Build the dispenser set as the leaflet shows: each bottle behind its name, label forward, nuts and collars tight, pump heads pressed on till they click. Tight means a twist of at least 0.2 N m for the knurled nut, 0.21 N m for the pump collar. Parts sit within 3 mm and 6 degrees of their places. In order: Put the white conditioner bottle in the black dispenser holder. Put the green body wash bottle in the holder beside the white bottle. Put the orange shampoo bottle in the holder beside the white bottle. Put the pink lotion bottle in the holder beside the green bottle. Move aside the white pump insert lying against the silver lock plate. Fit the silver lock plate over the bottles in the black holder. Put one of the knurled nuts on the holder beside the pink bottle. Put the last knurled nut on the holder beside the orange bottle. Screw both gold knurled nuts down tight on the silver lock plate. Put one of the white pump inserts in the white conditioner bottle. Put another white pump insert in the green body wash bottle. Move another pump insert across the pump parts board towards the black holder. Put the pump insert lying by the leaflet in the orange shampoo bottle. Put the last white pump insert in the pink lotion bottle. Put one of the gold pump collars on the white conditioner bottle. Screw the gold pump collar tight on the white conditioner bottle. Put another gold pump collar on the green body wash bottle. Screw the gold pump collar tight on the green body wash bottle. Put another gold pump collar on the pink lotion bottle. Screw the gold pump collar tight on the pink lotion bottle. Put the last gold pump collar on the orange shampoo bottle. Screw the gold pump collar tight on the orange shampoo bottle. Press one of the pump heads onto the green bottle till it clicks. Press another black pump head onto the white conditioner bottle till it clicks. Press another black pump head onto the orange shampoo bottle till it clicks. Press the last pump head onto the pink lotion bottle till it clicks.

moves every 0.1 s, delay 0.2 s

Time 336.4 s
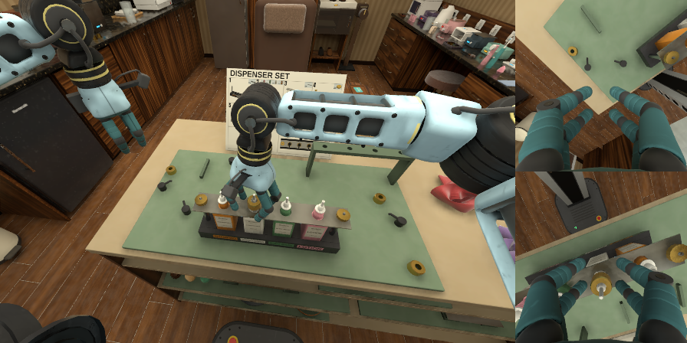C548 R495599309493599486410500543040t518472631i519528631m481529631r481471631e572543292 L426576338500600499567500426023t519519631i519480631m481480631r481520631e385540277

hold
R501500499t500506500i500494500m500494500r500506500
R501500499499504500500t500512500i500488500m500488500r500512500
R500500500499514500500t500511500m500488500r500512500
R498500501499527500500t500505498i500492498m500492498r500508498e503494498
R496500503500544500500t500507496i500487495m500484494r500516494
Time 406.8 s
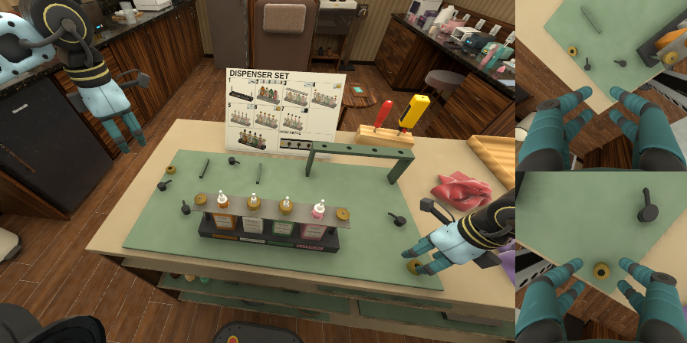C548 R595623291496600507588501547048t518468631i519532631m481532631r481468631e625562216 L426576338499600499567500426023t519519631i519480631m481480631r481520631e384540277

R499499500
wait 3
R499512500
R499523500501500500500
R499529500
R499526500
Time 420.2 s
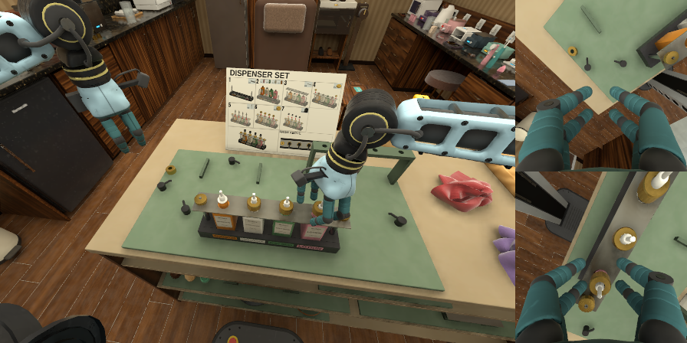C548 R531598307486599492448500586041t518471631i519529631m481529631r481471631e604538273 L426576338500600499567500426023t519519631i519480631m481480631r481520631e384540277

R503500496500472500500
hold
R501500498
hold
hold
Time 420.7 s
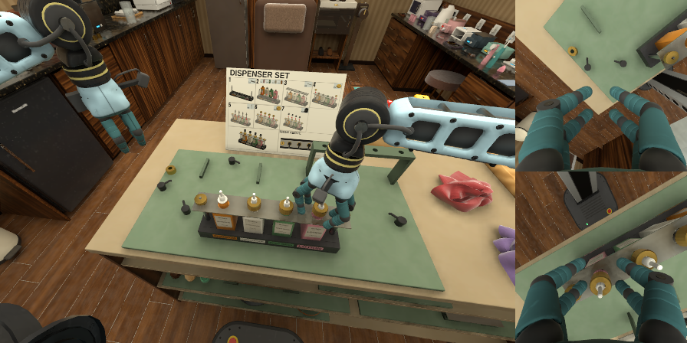C548 R532598305491599487418500557041t518471631i519529631m481529631r481471631e603540275 L426576338500600499567500426023t519519631i519480631m481480631r481520631e384540277

R501499498500501500500t500512500i500488500m500488500r500512500
R500500498500504500500
R499500499500514500500t500505500i500495500m500494500r500505500e501496498
R498500500500526500500t500502499i500494498m500493498r500507498
R497500503500542500500t500507496i500486494m500483493r500517493
R497500505500554500500t500514493i500477489m500474488r500526488
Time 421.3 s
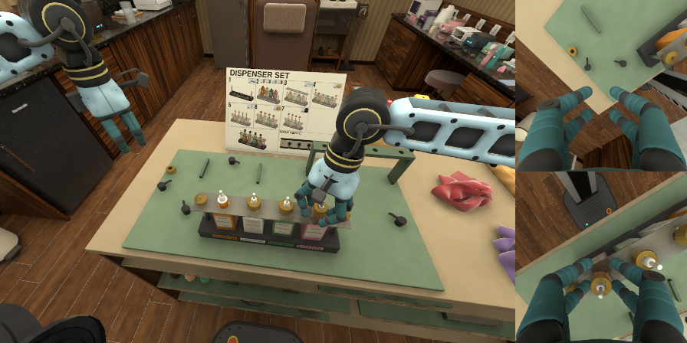C548 R531598305490599488424500565022t518481631i519520631m481522632r481477632e604539274 L426576338500600499567500426023t519519631i519480631m481480631r481520631e384540277

R497500507501561500500t500513494m500474488r500527488e503491493
R498500507501564500500t500507497i500490494e502488493
R500499507501565500500t500503499i500495498e501487493
R502499507500566500500e500488495
R503499507500566501500e498487496
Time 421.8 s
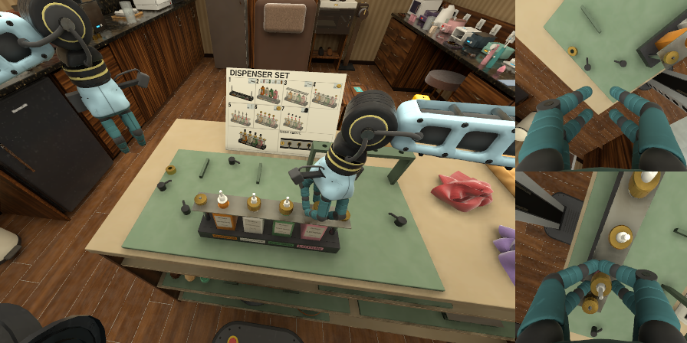C548 R530598308485599499494500600000t518491626i519503624m481521631r481479631e605535272 L426576338500600499567500426023t519519631i519480631m481480631r481520631e384540277

R505500507500565500500t500504499e496486497
R506499506501565500500e494486498
R507499504501565500500e491486500
R508499503501566500500e491485500
R509500501500566500500i500494497e489485502
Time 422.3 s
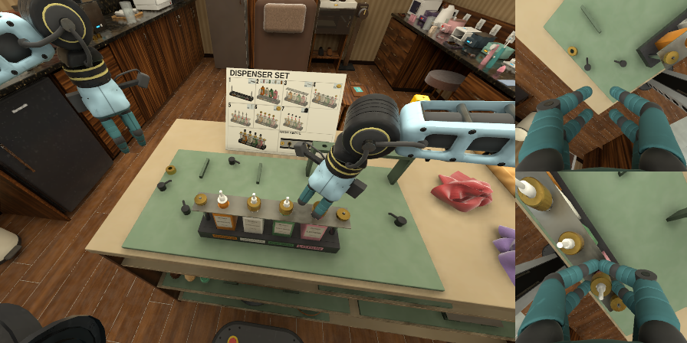C548 R531598312490599512579500561000t518491627i519503625m481521631r481479631e603530270 L426576338500600499567500426023t519519631i519480631m481480631r481520631e384540277

R510500500500566500500e487486503
R510500498500565499500e486486503
R509499496500565499500e485486503
R509499495500564499500e486487503
R507499495500556500500
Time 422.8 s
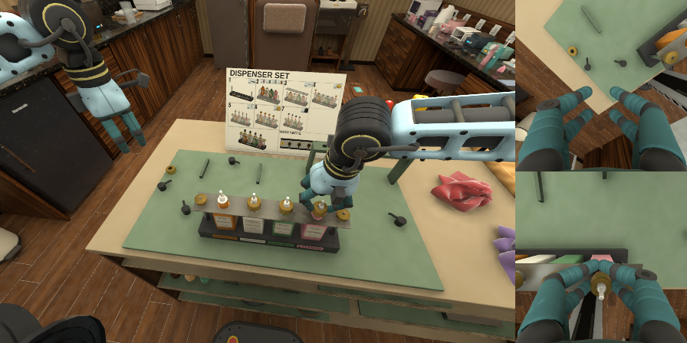C548 R535599313504599514595500470000t518491627i519503625m481521631r481479631e598523271 L426576338500600499567500426023t519519631i519480631m481480631r481520631e384540277

R505500495501545499500
R503500496500528499500
R502499497
hold
R501499499500501500500
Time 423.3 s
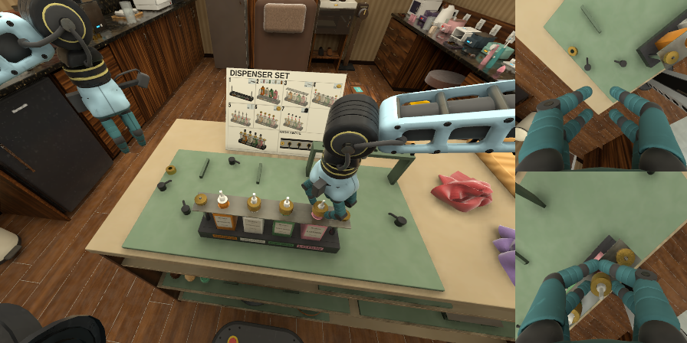C548 R538599311513599508555500416000t518491627i519503625m481521631r481479631e595521272 L426576338500600499567500426023t519519631i519480631m481480631r481520631e385540277

hold
hold
R501500498501499501500t500501499i500497498m500477490r500523490
R501500499501496501500t500493502i500508503m500489496r500512496
R500499500501487501500t500484504i500520506m500502500r500498500
R498499501500474500500t500482504i500524506m500507500r500493500
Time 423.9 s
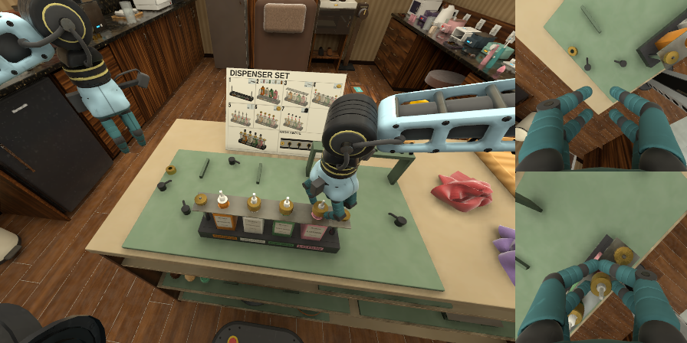C548 R538599311513599509554501416000t518490627i519505625m481521631r481479631e595521272 L426576338500600499567500426023t519519631i519480631m481480631r481520631e385540277

R496500502500458500500m500508500r500492500
R495500503500446500500e510510499
R493500503500439500500m500502500r500498500e511511498
R493500502500436500500e512512498
R492500500500435501500e512514498
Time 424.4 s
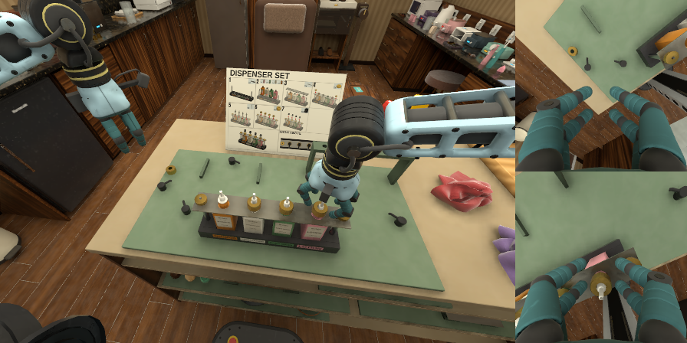C548 R536599312506599514592500462039t518472631i519528631m481529631r481471631e599524271 L426576338500600499567500426023t519519631i519480631m481480631r481520631e384540277

R492499498500435501500
R492500496500435501500
R493500495500435501500
R494500494501435501500
R495499492500435501500e505514502
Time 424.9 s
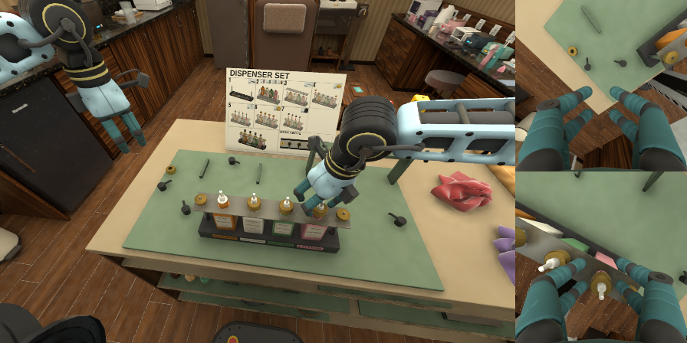C548 R532599312491599512584501554040t518472631i519528631m481529631r481471631e603530271 L426576338500600499567500426023t519519631i519480631m481480631r481520631e384540277

R496499491500435500500e503511503
R497500491500434500500e500511505
R499500490500434500500e499511506
R501500490500434501500e498510506
R503499490500435501500
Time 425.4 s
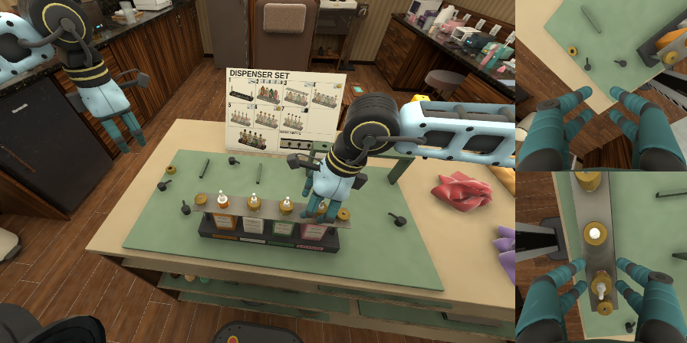C548 R530599309485599500503501600040t518472631i519528631m481529631r481471631e605535272 L426576338500600499567500426023t519519631i519480631m481480631r481520631e384540277

R504500491500437500500
R504500492500445500500
R504500494500455500500
R503500496499472500500
hold
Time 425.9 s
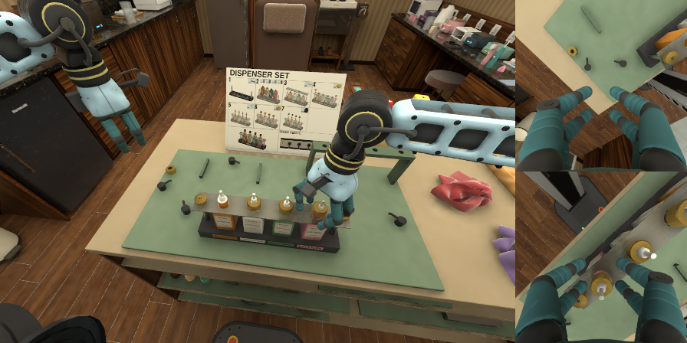C548 R531599305490599488426500567040t518472631i519528631m481529631r481471631e604539275 L426576338500600499567500426023t519519631i519480631m481480631r481520631e384540277

R501500499500496500500
hold
hold
R501499498500501500500t500506500i500494500m500494500r500506500
R501499499501504500500t500512500i500488500m500488500r500512500
R499499500501514500500m500488500r500512500e502495497
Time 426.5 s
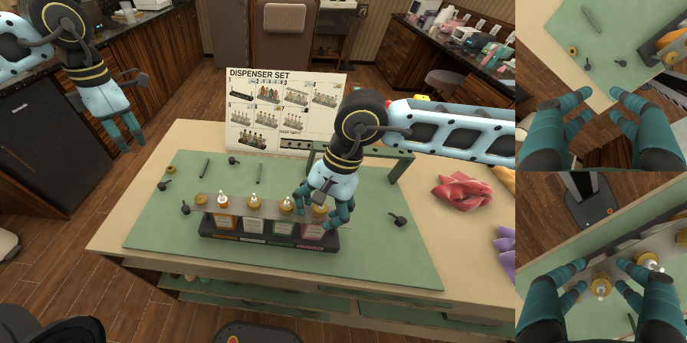C548 R531599305491599487418501558040t518472631i519528631m481529631r481471631e603540275 L426576338500600499567500426023t519519631i519480631m481480631r481520631e384540277

R498500501501526500500t500504498i500493498m500493498r500507498
R497500503500541501500t500506497i500488495m500485494r500515494
R497500505500554501500t500511494i500480490m500475489r500524489
R498500507500561500500t500512495i500481491m500474489r500526489e504491493
R498500508500564500500t500507497i500488494m500474489r500525489e501488494
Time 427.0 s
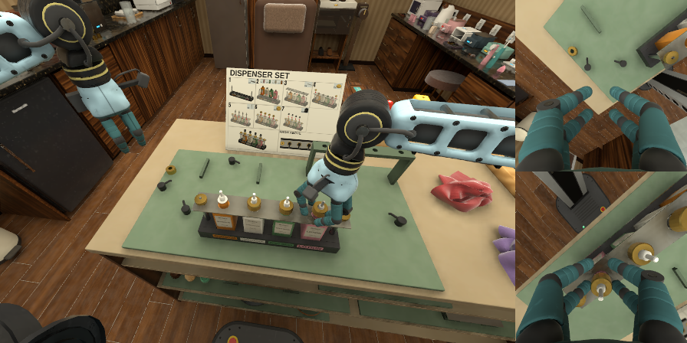C548 R530599306488599491443500582011t518485629i519512628m481522631r481479631e605539273 L426576338500600499567500426023t519519631i519480631m481480631r481520631e385540277

R500499508500565500500i500495498
R501499507500565500500t500503499
R504499507501566500500
R505500506501566500500e496486497
R507500505501566500500e494484498
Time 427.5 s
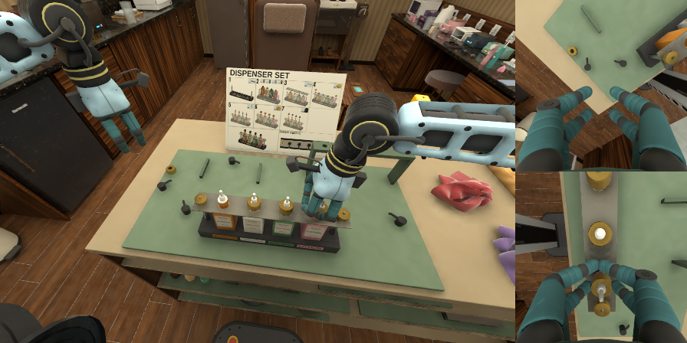C548 R530599310486599506542500591000t518491626i519503624m481521631r481479630e605534271 L426576338500600499567500426023t519519631i519480631m481480631r481520631e384540277

R507500504500565500500e491484500
R508500503500565500500e490485501
R509500502500565500500e489486502
R510499500501565499500e488486502
R510499498501566499500e487485502
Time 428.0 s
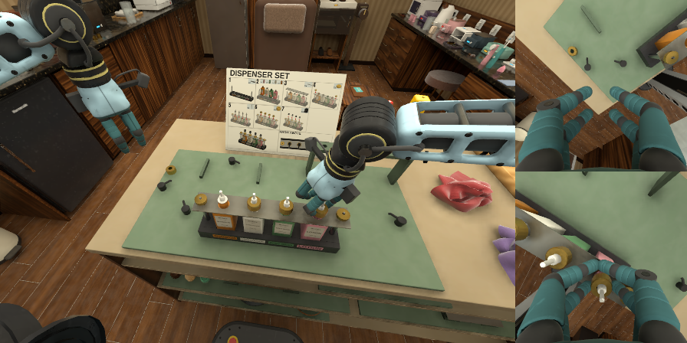C548 R533599313496599514596500527000t518491626i519503624m481521631r481479630e601527271 L426576338500600499567500426023t519519631i519480631m481480631r481520631e385540277

R509499496501566499500e486487503
R508500494500564500500e486488503
R507500494500556500500
R506500495500544500500
R504499496500528500500
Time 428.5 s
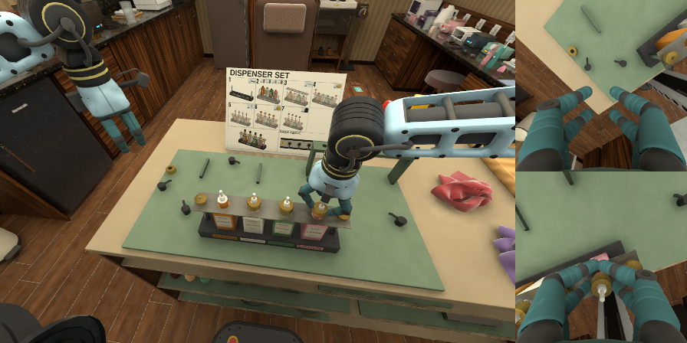C548 R537599312510599512577500437000t518491626i519503624m481521631r481480630e596522272 L426576338500600499567500426023t519519631i519480631m481480631r481520631e385540277

hold
hold
hold
hold
hold
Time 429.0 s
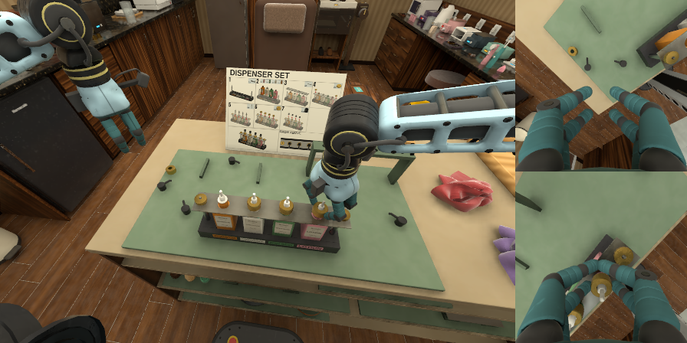C548 R538599311513599508553500415000t518491626i519503624m481521631r481479630e595521272 L426576338500600499567500426023t519519631i519480631m481480631r481520631e385540277

R500499499500499499500t500502499i500497498m500476490r500523490
R499499499500496499500t500494502i500507503m500487495r500512496
R498499500500487499500t500485504i500520506m500501499r500498500
R498500502500474500500t500482504i500524506m500507500r500492500
R496500503500459501500i500519504m500507501r500492501
R495500503500446501500m500506501r500493501e511509498
R493500502500439501500m500502500r500497500e512510497
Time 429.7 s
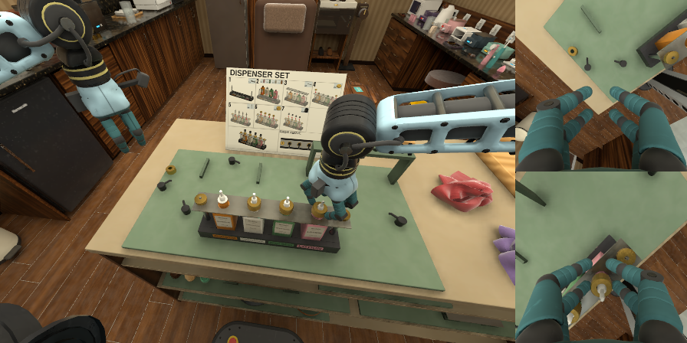C548 R537599312512599510569499427030t518475630i519522630m481525631r481475631e596522272 L426576338500600499567500426023t519519631i519480631m481480631r481520631e385540277

R493500501501436500500r500499500e513512497
R492499500501435500500r500501500e513514498
R492499499501435501500e513515498
R492500496500435501500e511516499
R493500495500434501500e510516499
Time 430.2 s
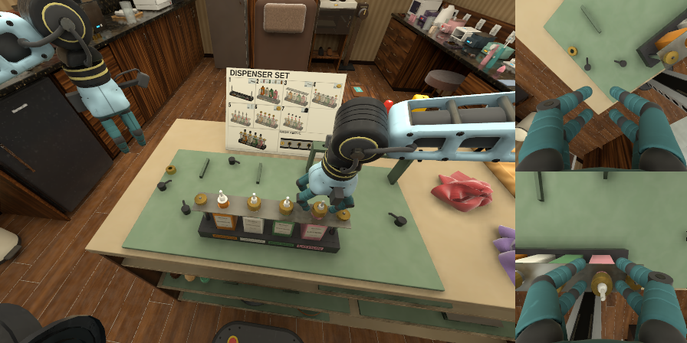C548 R533599313499599516600499509040t518472631i519528631m481528631r481471631e601527271 L426576338500600499567500426023t519519631i519480631m481480631r481520631e384540277

R494500493500434500500e509516500
R495500492500435500500e506515502
R496499491500435500500e504514503
R498499491500435501500e503514504
R499500490500435501500e501513505
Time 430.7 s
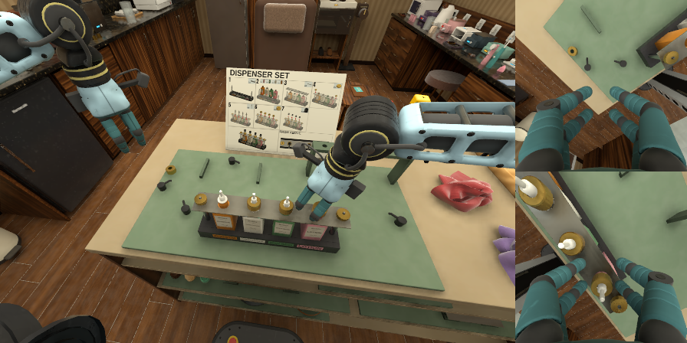C548 R530599310487599508549500587040t518472631i519528631m481528631r481472631e605533271 L426576338500600499567500426023t519519631i519480631m481480631r481520631e384540277

R501500490500435501500e499511506
R503500491500435500500
R504500491500436500500
R504500492500444500500
R504500494499455500500
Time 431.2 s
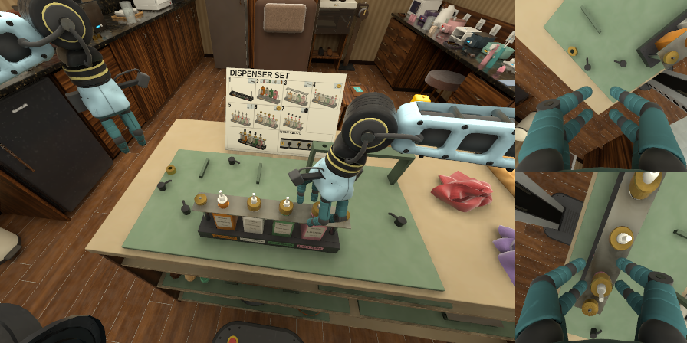C548 R530599307486599494457500590040t518472631i519528631m481528631r481472631e604538273 L426576338500600499567500426023t519519631i519480631m481480631r481520631e384540277

R503499496499472500500
hold
hold
R501500499
hold
